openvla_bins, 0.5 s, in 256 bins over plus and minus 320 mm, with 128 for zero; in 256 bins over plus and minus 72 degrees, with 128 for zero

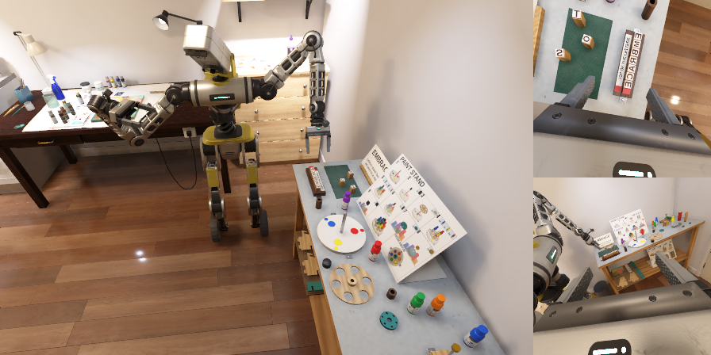R -491 -246 1179, 96 26 -5, -21 66 -72, 110. L 255 -134 1434, 7 97 22, -100 8 -6, 90. Base. Camera 983, -2 -76 -65

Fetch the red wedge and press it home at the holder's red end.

done
